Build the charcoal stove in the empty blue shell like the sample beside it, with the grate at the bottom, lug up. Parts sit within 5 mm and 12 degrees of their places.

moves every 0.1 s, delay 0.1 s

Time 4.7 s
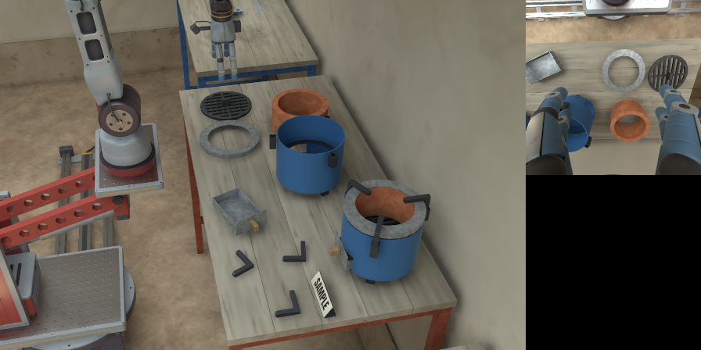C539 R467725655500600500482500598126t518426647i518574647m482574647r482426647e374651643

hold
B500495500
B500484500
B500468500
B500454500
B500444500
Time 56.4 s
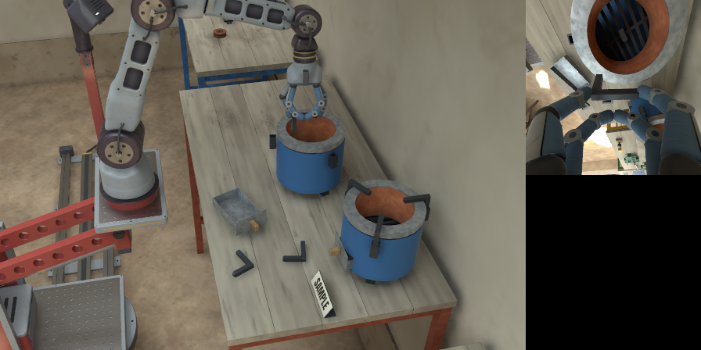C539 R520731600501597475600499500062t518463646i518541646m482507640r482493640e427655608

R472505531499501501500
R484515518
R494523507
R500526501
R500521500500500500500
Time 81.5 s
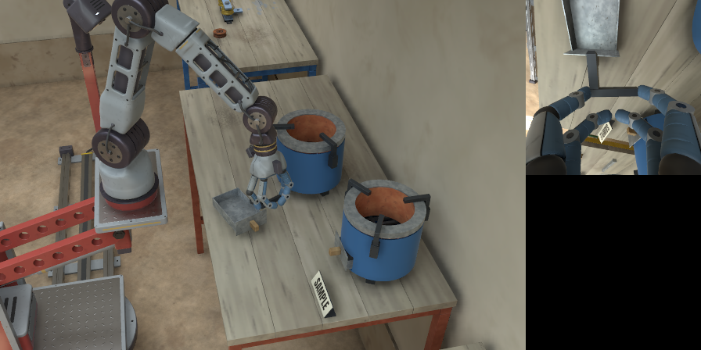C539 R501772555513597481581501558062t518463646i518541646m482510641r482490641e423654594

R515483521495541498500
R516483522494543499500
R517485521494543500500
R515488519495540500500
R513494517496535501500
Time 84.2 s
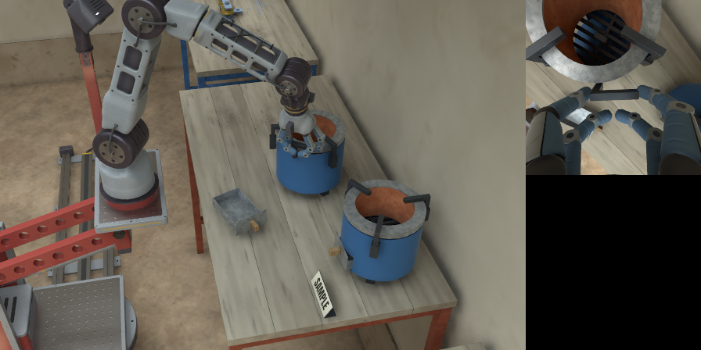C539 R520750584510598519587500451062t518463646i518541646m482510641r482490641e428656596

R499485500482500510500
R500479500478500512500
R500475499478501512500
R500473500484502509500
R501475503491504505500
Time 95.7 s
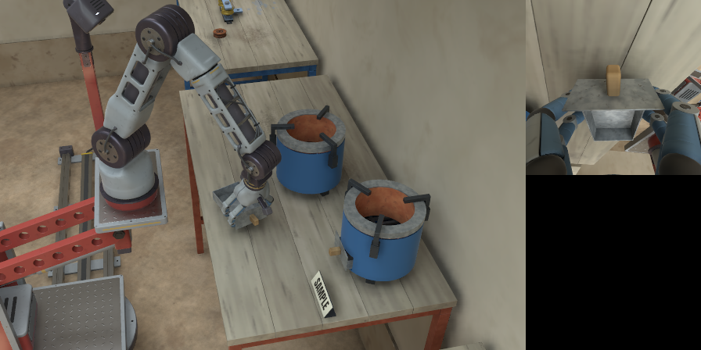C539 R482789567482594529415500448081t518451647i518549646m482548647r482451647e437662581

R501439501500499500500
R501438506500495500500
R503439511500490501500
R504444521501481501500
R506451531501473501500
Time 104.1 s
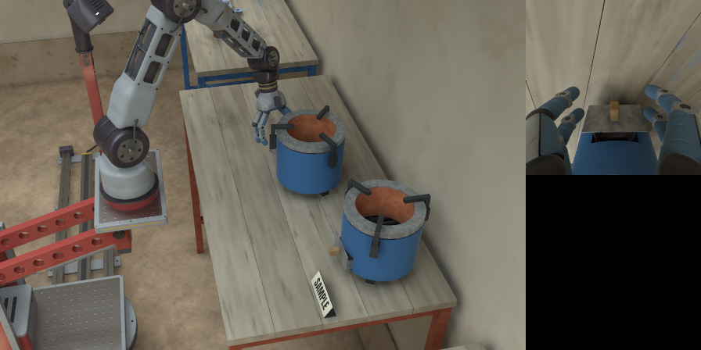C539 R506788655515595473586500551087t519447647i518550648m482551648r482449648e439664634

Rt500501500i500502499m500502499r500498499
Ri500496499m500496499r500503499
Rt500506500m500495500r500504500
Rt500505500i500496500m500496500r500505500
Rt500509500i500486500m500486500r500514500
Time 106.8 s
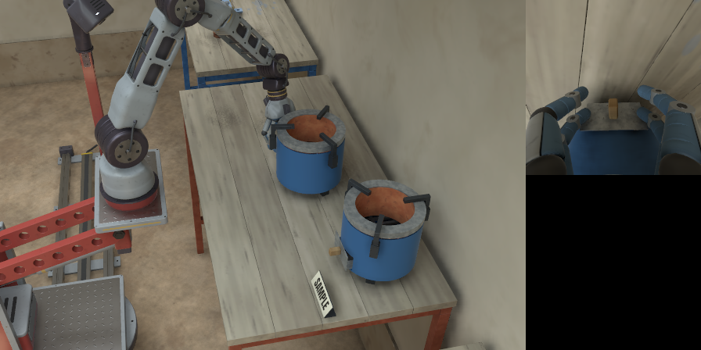C539 R513788643515595473586500551070t519457647i518543647m482544647r482456647e442664629

R496458503501500500500t500498500i500502500m500501500r500499500
R492444499504500502500t500497500i500503500m500502500r500498500
R488438497507500504500t500498500i500502500
R484435496508500505500t500496500i500504500m500504500r500496500
R483435496509500506500t500499500i500502500m500502500r500498500
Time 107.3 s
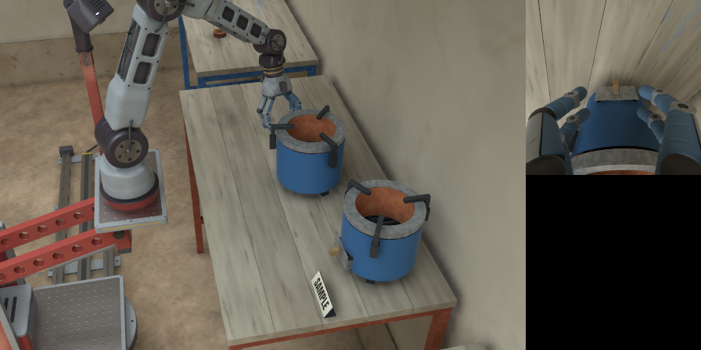C539 R509766645513597478586500551074t519455647i518545647m482545647r482455647e428657622

R482435496509500506500t500496500i500505500m500505500r500495500
R483436496509500506500t500499500i500502500m500502500r500498500
R484440496508500506500t500496500i500505500m500504500r500496500
R486447496507500505500t500499500i500501500m500501500r500499500
R489460498505500504500t500496500i500504500m500504500r500496500
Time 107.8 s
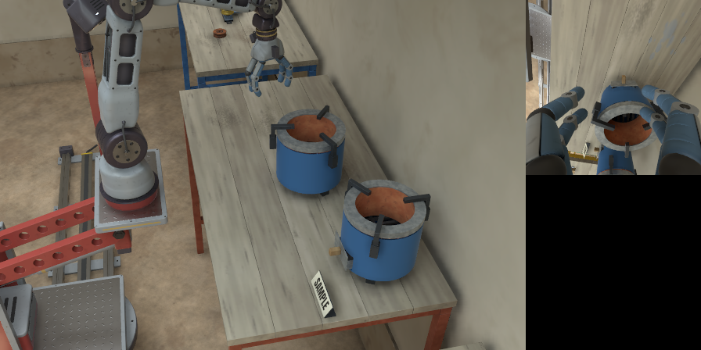C539 R500736644505600493586499551081t519451647i518549647m482549647r482451647e412652612

R493474499504500503500t500493500i500506500m500507500r500493500
R497488499t500494500m500506500
hold
R500500500
hold
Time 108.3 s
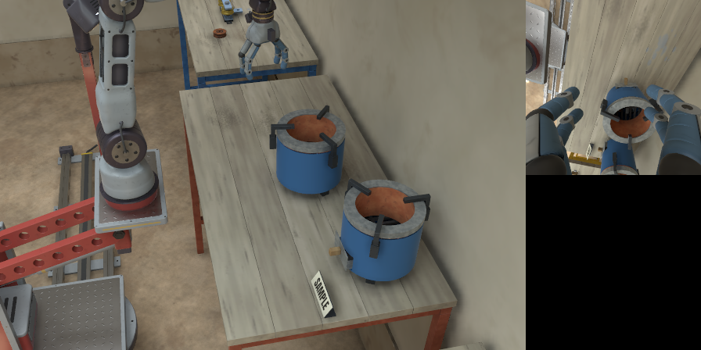C539 R496721643500600500586500551096t519444647i518556647m482556647r482444647e408651610

hold
hold
hold
hold
hold
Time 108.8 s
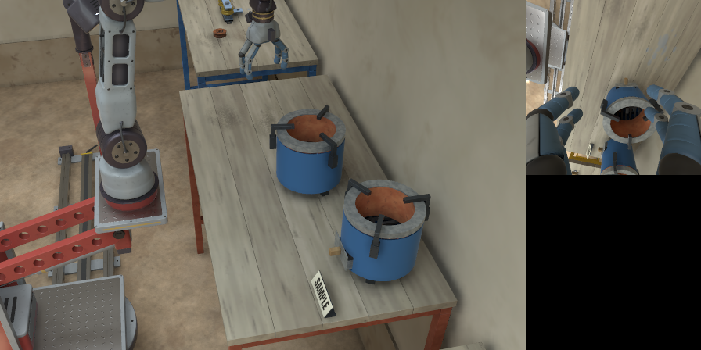C539 R496721643500600500586500551096t519443647i518556647m482556647r482443647e408651610

hold
hold
hold
hold
hold
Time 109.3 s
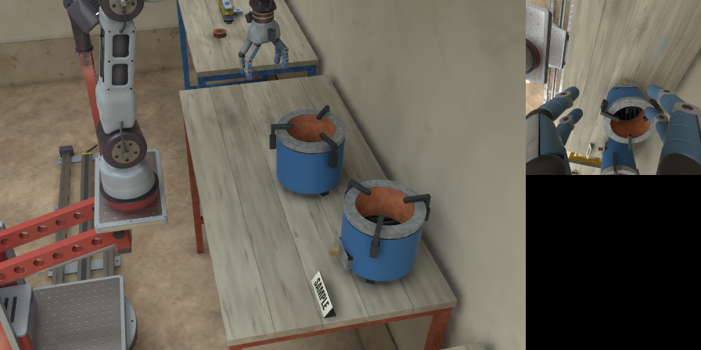C539 R496721643500600500586500551096t519443647i518556647m482556647r482443647e408651610

done
